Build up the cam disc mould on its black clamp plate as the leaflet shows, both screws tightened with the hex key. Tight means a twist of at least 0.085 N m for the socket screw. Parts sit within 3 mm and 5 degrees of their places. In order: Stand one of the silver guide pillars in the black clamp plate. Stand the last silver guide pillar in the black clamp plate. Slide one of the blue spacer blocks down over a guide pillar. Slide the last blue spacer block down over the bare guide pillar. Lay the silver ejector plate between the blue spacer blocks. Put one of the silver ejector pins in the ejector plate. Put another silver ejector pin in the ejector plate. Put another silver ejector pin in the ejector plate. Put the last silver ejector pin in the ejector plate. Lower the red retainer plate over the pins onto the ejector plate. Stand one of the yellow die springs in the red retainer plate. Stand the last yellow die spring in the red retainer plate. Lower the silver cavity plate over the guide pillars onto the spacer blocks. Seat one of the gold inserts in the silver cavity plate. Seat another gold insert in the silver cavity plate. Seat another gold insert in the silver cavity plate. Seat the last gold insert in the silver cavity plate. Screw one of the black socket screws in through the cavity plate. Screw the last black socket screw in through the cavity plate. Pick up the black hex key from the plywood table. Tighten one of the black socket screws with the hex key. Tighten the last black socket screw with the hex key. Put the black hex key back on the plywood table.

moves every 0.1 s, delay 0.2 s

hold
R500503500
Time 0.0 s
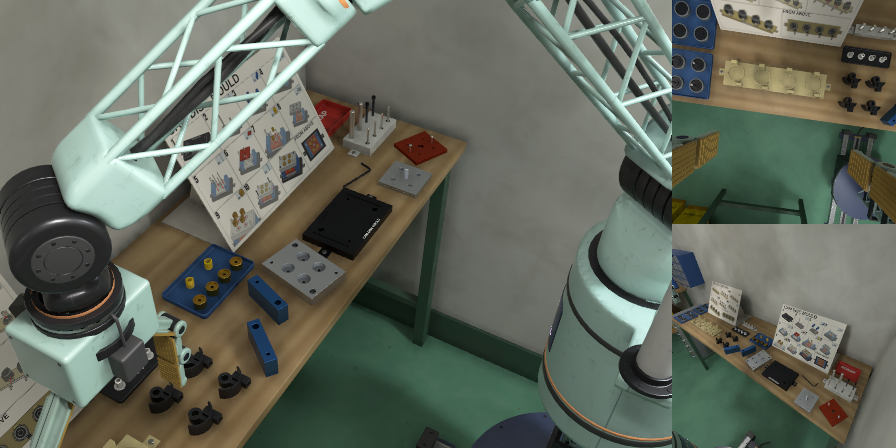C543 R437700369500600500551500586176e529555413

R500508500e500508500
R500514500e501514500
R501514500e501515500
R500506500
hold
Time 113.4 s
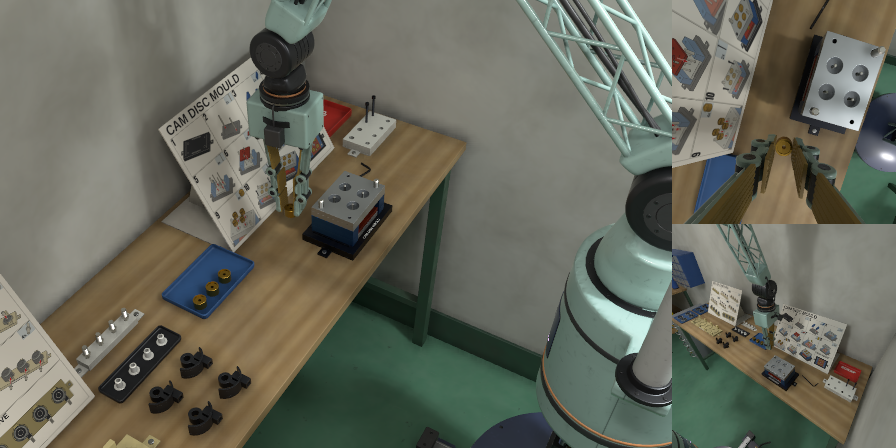C543 R482748534501600497592498461025e529561510

R553486530499505495500
R552496529499505496500
R547507526499505496500
R533519518500504496500
R517525510501502496500
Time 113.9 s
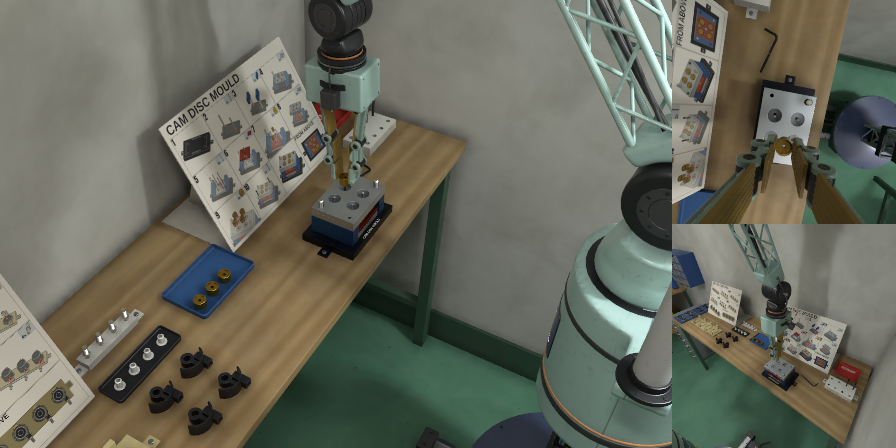C543 R509741549504600493588493452025e547552520

R506521503
R502512501
R500504499
hold
hold
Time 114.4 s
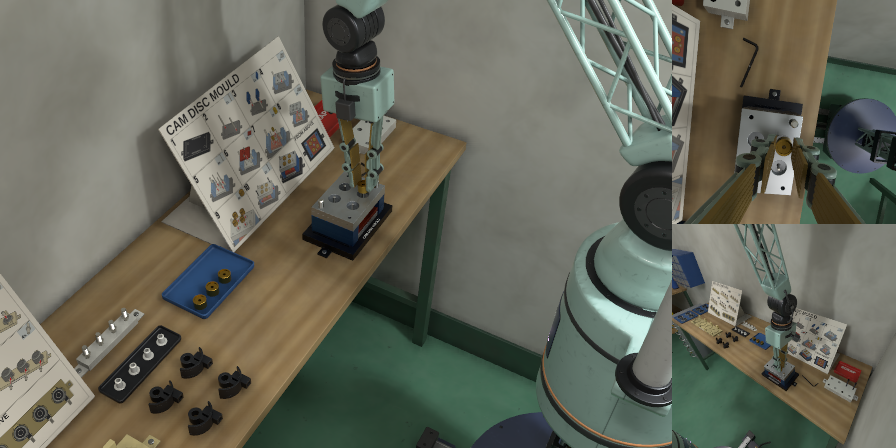C543 R516750553508599493586490450025e545558529

hold
R500504501
R500507501
R500506501
R500503500500501501500
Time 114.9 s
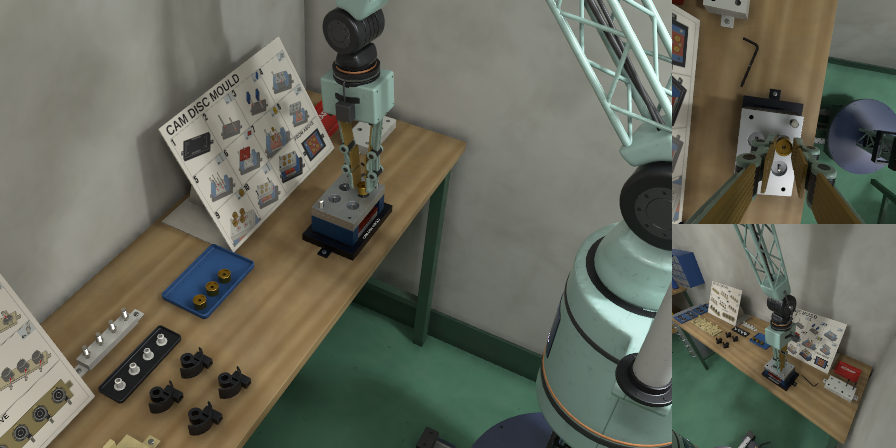C543 R516751553508599494586490450025e545558529

R501502499503501504500
R502502498505500506500
hold
hold
hold
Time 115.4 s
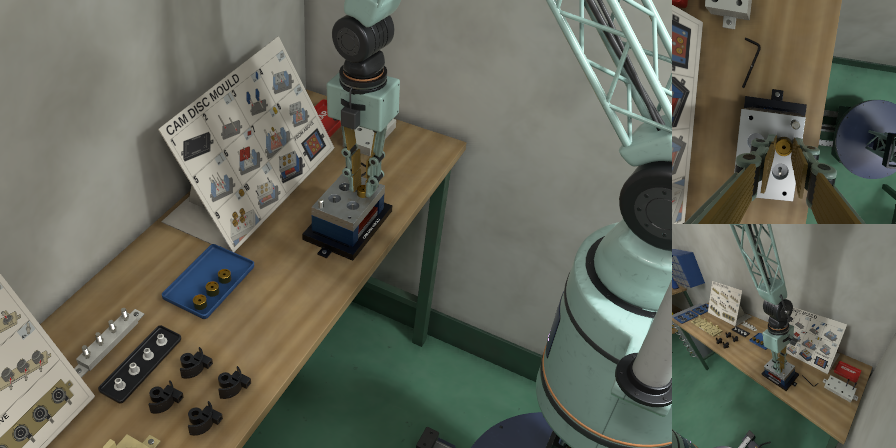C543 R516753553502600499586498449025e545557528

R500503500501500501500
R501506499502500503510
R501505499502500502508
R500502500501500501500
hold
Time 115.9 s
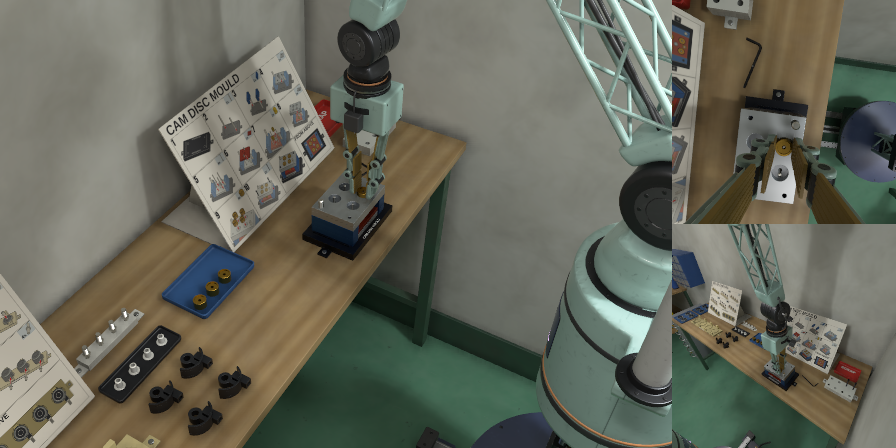C543 R517755552500600500586500449031e545558529

hold
hold
R500492500
R497484498500499500505
R485478490500498500500
R470480481500497500500
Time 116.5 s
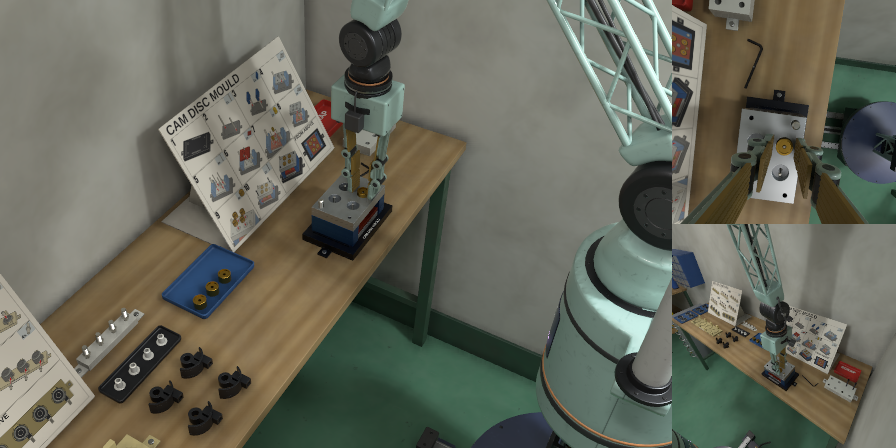C543 R516751552500600500586500450033e547556527

R457486474500496500500
R451493470500495500500
R448500468499495500500
R448504467499495500500
R448508467499495501500
